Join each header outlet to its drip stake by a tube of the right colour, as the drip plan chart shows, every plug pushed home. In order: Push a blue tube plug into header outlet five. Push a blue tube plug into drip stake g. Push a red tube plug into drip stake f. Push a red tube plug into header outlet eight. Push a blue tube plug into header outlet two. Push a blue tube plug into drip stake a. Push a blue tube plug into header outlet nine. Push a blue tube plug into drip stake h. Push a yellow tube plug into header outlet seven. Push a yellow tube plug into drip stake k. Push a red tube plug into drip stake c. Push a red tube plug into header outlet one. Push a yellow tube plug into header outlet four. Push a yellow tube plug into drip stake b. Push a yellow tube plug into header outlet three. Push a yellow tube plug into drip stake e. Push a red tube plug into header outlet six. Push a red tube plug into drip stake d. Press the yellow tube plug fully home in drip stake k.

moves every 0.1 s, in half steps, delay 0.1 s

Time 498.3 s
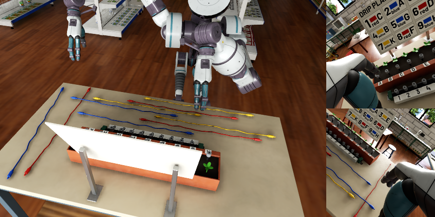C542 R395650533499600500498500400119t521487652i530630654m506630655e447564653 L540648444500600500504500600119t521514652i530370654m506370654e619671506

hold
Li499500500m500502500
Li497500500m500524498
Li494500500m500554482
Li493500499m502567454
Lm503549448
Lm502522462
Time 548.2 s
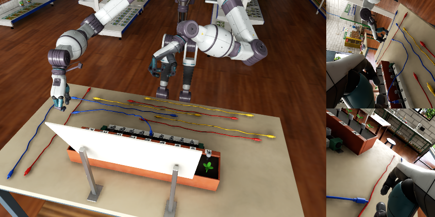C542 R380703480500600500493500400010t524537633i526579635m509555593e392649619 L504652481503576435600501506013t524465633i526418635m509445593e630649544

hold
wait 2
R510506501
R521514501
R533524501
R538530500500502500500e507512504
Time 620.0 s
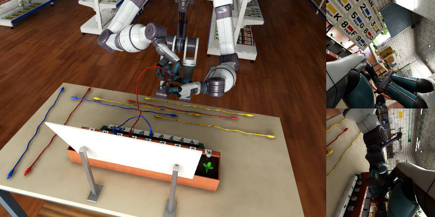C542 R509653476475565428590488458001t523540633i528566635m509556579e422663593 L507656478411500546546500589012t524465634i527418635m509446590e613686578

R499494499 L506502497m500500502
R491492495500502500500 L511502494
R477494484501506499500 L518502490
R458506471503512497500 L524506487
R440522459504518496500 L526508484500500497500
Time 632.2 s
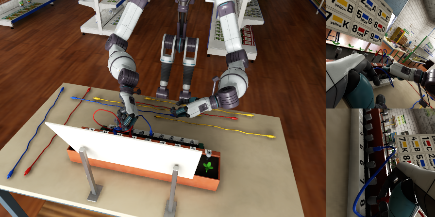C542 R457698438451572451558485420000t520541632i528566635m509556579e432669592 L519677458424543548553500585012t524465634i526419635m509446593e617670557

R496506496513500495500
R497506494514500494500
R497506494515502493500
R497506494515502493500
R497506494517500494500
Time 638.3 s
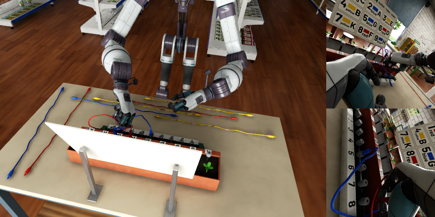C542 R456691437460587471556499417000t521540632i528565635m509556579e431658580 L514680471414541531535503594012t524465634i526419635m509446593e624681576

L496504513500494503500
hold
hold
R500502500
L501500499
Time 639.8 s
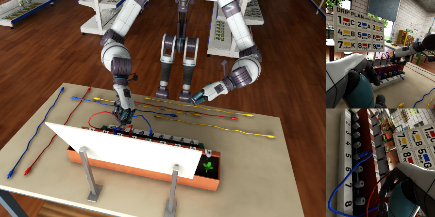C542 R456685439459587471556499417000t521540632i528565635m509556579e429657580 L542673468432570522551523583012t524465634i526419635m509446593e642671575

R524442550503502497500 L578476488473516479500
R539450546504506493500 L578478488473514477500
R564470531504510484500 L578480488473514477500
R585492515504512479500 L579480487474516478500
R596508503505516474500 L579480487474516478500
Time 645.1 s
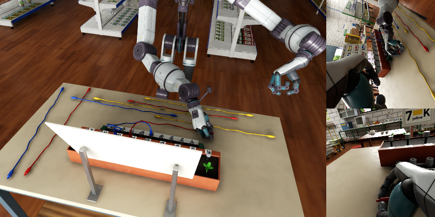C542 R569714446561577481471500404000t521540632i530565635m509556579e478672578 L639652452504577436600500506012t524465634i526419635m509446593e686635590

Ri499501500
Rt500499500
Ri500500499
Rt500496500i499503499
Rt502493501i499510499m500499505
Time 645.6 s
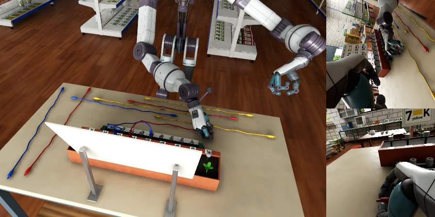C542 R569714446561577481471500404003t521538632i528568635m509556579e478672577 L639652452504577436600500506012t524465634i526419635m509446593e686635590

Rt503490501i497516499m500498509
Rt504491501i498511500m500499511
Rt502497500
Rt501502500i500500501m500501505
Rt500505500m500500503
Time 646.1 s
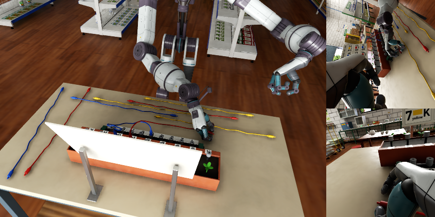C542 R569714446561577481471500404020t524528633i526582635m509554590e478672578 L639652452504577436600500506012t524465634i526419635m509446593e686635590

Rt500505500m500500502
Rt500504500
Rt500504500
hold
hold
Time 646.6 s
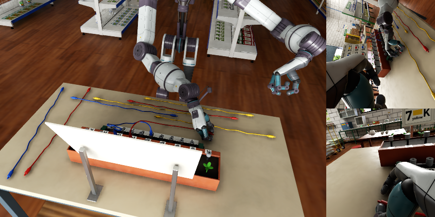C542 R569714446561577481471500404013t524534633i526581635m509554592e478672578 L639652452504577436600500506012t524465634i526419635m509446593e686635590

hold
hold
hold
hold
R499498501
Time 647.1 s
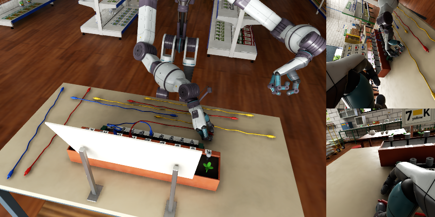C542 R569714446561577481471500404012t525535633i526581635m509554592e478672578 L639652452504577436600500506012t524465634i526419635m509446593e686635590

R496490502
R493480502
R489470500
R483462503
R476450505
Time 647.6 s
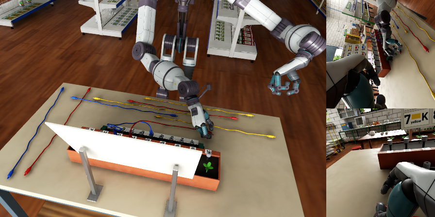C542 R567709446561577481471500404012t524535633i526581635m509554592e477672578 L639652452504577436600500506012t524465634i526419635m509446593e686635590

R469438506e460490495
R463432507
R462434508
R473452508
R485468505
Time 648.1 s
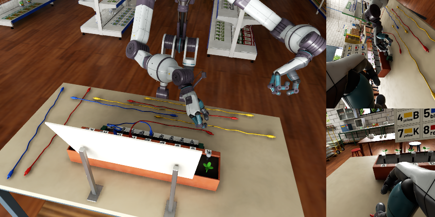C542 R558692448561577481471499404012t524535633i526581635m509554592e467671577 L639652452504577436600500506012t524465634i526419635m509446593e686635590

R493486502
hold
hold
hold
R500498500
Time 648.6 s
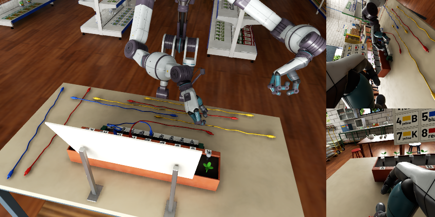C542 R557690449561577481471500404012t524535633i526581635m509554592e465670577 L639652452504577436600500506012t524465634i526419635m509446593e686635590

hold
R500498500
R500498500
hold
hold
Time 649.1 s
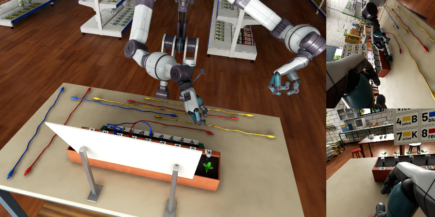C542 R557689449561577481471500404012t524535633i526581635m509554592e465670577 L639652452504577436600500506012t524465634i526419635m509446593e686635590

hold
R492496503499496504500 L490504499503496500500t500500499
R478492509497492509500 L479510496506490503500t501496498i501504499m500500498
R459482517495488514500 L462516494510484507500t500499500i500501500m500499500
R445476523492482520500e428478500 L448524494513478510500t500497499i500503499
R434472526489478526500e414470501 L438526493514474511500t501493498i501507498m500500497
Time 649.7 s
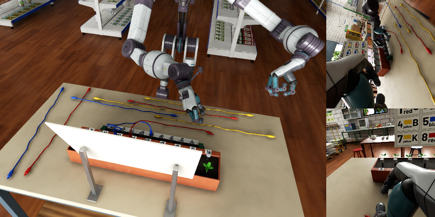C542 R552688451557580482476496403012t524535633i526581635m509554592e459669577 L635654452506580440599502513009t524463632i526421635m509446592e685636589

R429474529488476527500e412466505 L433530492516470510500t500502500i500500501m500500501
R430472530489476526500e414464506 L433530492516470510500t500498499i500503499m500500499
R430470530491476527500 L435530490516470512500t499503502i499496502m500500502
R430474533491476527500 L435532490516470512500t500501501
R430472530491476527500 L435530490517472511500
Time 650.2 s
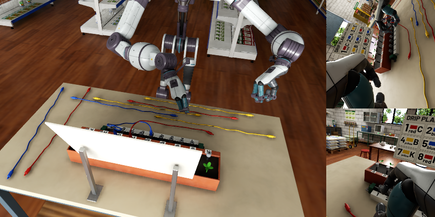C542 R533681458539590483499482402012t524535633i526581635m509554592e437660579 L618662450511589455592508539006t524461632i527424634m509445592e678642582

R430472530491476527500 L435530493517472511500i500499500
R429470531489476529500e421448516 L435532490516470512500
R430472533488476527500e423446520 L435534490514470511500
R430472533489476526500 L436536492516470510500
R429474531491476527500 L435540493517470511500
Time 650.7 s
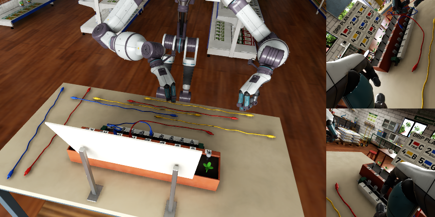C542 R514673466519596478525474407012t524535633i526581635m509554592e416648583 L600671448511596473576509564009t524462633i526421635m509446593e665651574

R429474531491476527500 L435546493517472511500
R430472530491476527500 L436550492516472510500
R430474533491476527500 L438552490514470511500
R430474533491476527500 L439554492514472511500
R427474533489476529500 L446558493514476508500
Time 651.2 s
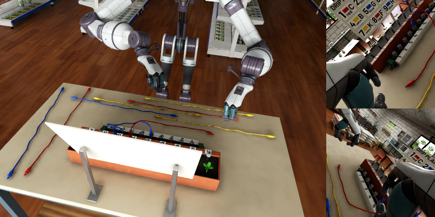C542 R494666474500596471551475418012t524535633i526581635m509554592e399636591 L583684447505599491555504583009t524463633i526421635m509446593e649661567

R429474531489478529500e444444541 L459564494510482507500
R430476533491478527500e446444542 L473568496506488503500
R430476533491476527500e449446548 L489558500501494501500
R429476534491476527500e453450552 L499542501
R427472533489478526500e456450555 L503518500
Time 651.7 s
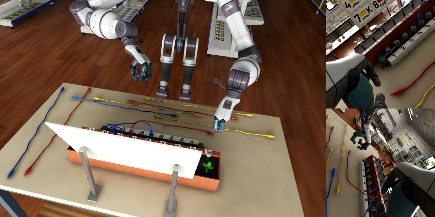C542 R474660482483590459573483433012t524535633i526581635m509554592e385622603 L573700446500600501542499591009t524463633i526421635m509446593e638668566

R429478534489478526500e460452556
R433478530489478526500
R438480527491480524500
R452486521495486517500 L500502500
R469490512497492511500
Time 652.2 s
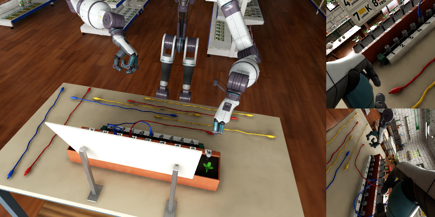C542 R455653490472579445587496451012t524535633i526581635m509554592e374610618 L573702446500600500542500591009t524463633i526421635m509446593e637669567

R487496505500496506500
R496500502
hold
R500500500500500500500
hold
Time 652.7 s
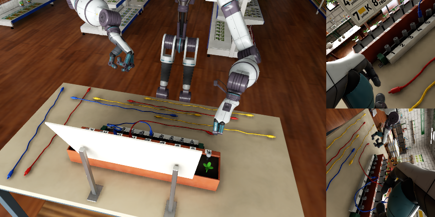C542 R451652492471577443589500455012t524535633i526581635m509554592e373608621 L573703446500600500542500591009t524463633i526421635m509446593e637669568

hold
hold
R500502500 L499500501
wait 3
L492510503500504500500
L482522505500508500500
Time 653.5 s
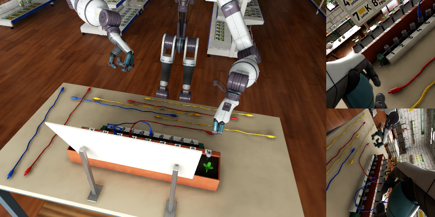C542 R451652492471576443589500455012t524535633i526581635m509554592e373608621 L573703446500600500542500591009t524463633i526421635m509446593e637669568

L475532506500512500500
L473536505500514500500
L483534503
L493528502
L500520500500500500500
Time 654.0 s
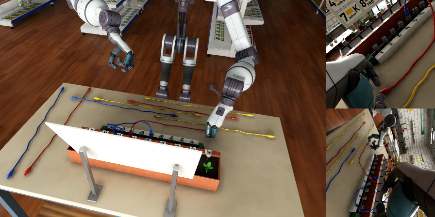C542 R451652492471577443589500455012t524535633i526581635m509554592e373608622 L567711447500600500550500586009t524463633i526421635m509446593e635670568

L501516501
hold
L500504500
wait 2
Lt500498500i500501500
Lt500495500i500504500
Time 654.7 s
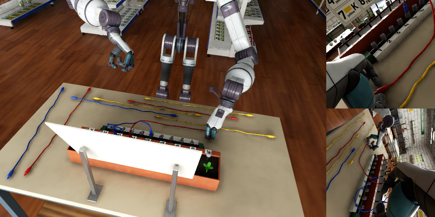C542 R451652492471577443589500455012t524535633i526581635m509554592e373608622 L567713447500600500550500586009t524462633i526421635m509446593e634671568

L500504500
Lt500496500i501504501
Li500504501
Lt500498500i500504501
Lt500497500i500504501
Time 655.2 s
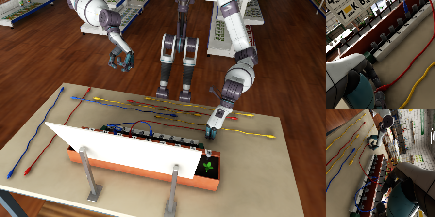C542 R451652492471577443589500455012t524535633i526581635m509554592e373608622 L567714447500600500550500586001t524457633i527427635m509446593e634671568

Lt500497498i500503498m500500499
Lt501492496i501507496m500501496
Lt501488493i502511493
Li502510495m500500496
Lt501488495i502512495m500500496
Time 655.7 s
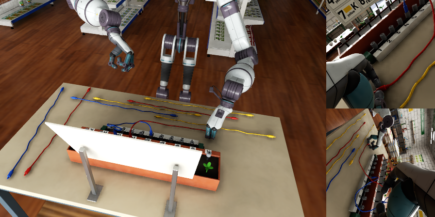C542 R451652492471577443589500455012t524535633i526581635m509554592e373608621 L567714447500600500550500586000t524455632i527429634m509446589e634671568

Lm500500496
Lt502489496m500500496
Lt502489495m500500496
hold
Li502512494m500500496
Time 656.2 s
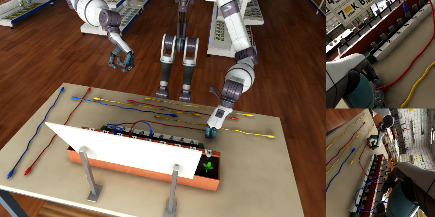C542 R451652492471577443589500455012t524535633i526581635m509554592e373608622 L567714447500600500550500586000t524455632i527429635m509446583e634671568

hold
hold
R507498498 L499496501m500498498
R516494498 L497488503
R528488499 L492468503503500503500
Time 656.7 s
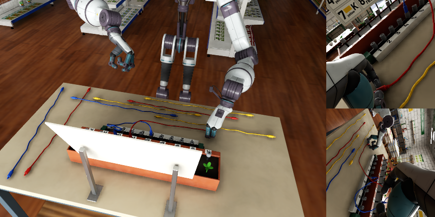C542 R452652492471577443589500455012t524535633i526581635m509554592e373608621 L567713447500600500550500586000t524455632i527429635m509445579e634671568

R537486502 L485452507504500507500
R545484502 L475444512507500515500
R548484502 L466446518513500524500
R548482502 L462446516516500529500
R550482500 L461450518519498532500
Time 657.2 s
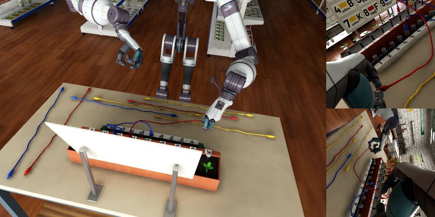C542 R463647492471576443589500455012t524535633i526581635m509554592e375610615 L560700451487599507550500586000t524455632i527429635m509444578e634670567

R550482500 L459454519521498533500
R550482500e516500463 L461454518519498535500
R548482502 L461454518518500534500
R548482502 L458456521519500532500
R548482502 L455458521519498532500
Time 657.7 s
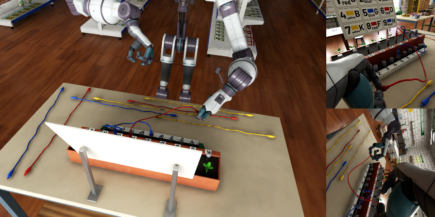C542 R476642493471576443589500455012t524535633i526581635m509554592e380611605 L548687456458588523549501587000t524455632i527429635m509444578e629672566

R548484502 L451462522519498535500
R550484500 L445466525519500535500e456526511
R548482502 L444468527518500534500
R547482500 L443470528519498532500
R545484499 L443470528519498532500
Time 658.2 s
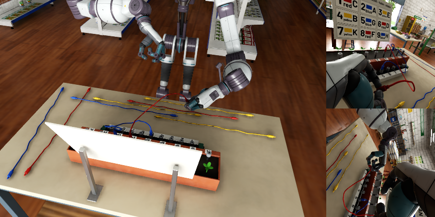C542 R489638493471577443589500455012t524535633i526581635m509554592e386612595 L533676463434566535548501588000t524455632i527429635m509444578e620677568

R539492493 L443470528518498534500
R532502489 L443470528518500534500
R522512482 L441472530519500535500
R514518477e514504483 L440472528519498535500
R511520474 L438472530519498532500e450524530
